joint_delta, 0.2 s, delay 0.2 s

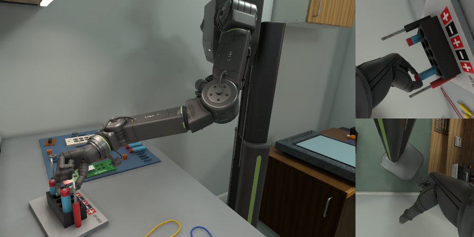R joints -58 10 -3 132 3 -72 -74, 87 -249 864, -5 -60 -80, 10 79 -60, 81, tips 13 -10 103, 18 89 104, 3 90 105, -11 90 102, -24 88 86. L joints 13 42 -26 76 -32 -58 21, 516 542 956, -2 92 -39, -100 -2 1, 7, tips 13 -25 104, 13 -51 106, 5 -38 53, -8 -35 47, -18 -35 43. Torso joints 901. Base. Camera 298 1018 1285, -6 -95 -31, -100 5 3

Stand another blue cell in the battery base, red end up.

Rt500500500 L506481492459472520527505t500503500i500496500m500501501r500500500l500500500 B500500500
